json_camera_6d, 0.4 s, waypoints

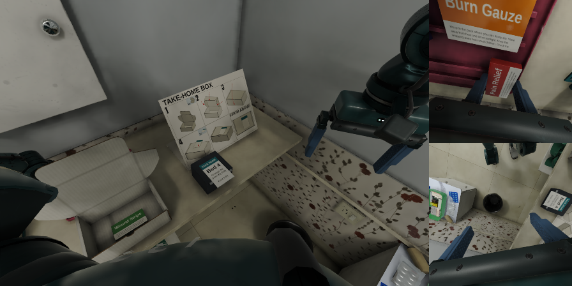R 243 27 348, 0 70 72, -94 -24 23, 110. L -540 145 687, -19 42 89, -85 37 -36, 48. Base. Head 19 46. Camera 632, 0 -70 -72
{"right": {"position": [0.243, 0.027, 0.348], "rotation": [-0.328, 0.677, -0.659, -0.945, -0.236, 0.228], "gripper": 0.110}, "left": {"position": [-0.540, 0.145, 0.687], "rotation": [0.482, 0.829, -0.282, -0.854, 0.374, -0.362], "gripper": 0.048}, "base": [0.000, 0.000, 0.000], "head": [0.334, 0.800]}

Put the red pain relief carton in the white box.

{"right": {"position": [0.244, 0.027, 0.347], "rotation": [-0.328, 0.677, -0.658, -0.945, -0.236, 0.228], "gripper": 0.110}, "left": {"position": [-0.541, 0.132, 0.673], "rotation": [0.483, 0.829, -0.283, -0.854, 0.375, -0.362], "gripper": 0.043}, "base": [0.000, 0.000, 0.000], "head": [0.334, 0.800]}
